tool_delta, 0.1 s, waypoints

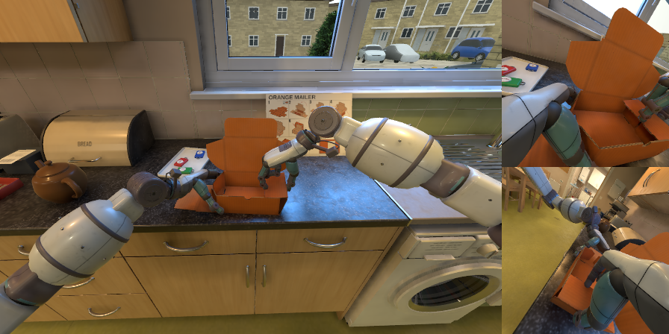R 80 411 501, -6 100 2, -100 -6 4, 37, tips 21 14 153, 22 89 153, 9 55 80. L -95 465 520, 79 62 -2, -3 1 -100, 119, tips 18 18 147, 29 -141 143, 7 -140 150. Base. Head 0 34. Camera 490, 0 56 83, 100 0 0

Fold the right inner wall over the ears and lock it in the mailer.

R503489511487502499480t503536494i503481496m500500500 L500499500500501500499t501496501i499501501m500507502 B500500500 E499500
